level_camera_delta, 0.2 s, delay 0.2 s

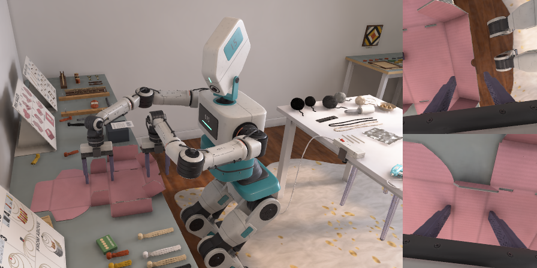R -410 890 1260, 4 99 -14, 96 0 27, 95. L -154 839 1251, 0 100 0, 96 0 28, 70. Base. Camera 907, 2 46 89, 100 -4 0

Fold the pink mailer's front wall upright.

R500510500500500499501 L491540498500500500500 B500500500
